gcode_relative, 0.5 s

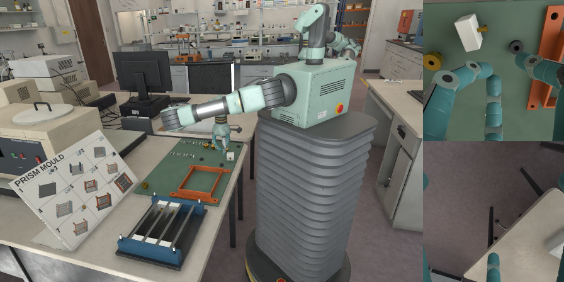R 285 -300 372, 0 0 -100, 72 70 0, 142, tips 0 -82 147, 71 41 147, -71 41 147. L 334 231 86, 2 -1 -100, -93 38 -2, 21, tips 0 36 147, 9 -5 147, -9 -5 147. Base. Camera -598 861 692, 76 -47 -44, -55 -84 -6

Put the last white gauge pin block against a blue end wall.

T1 G91 G1 X0.0 Y-0.9 Z-0.2
T2 G91 G1 X7.9 Y-38.4 Z-5.6 A0.5 B1.2 C-6.6 S20.7
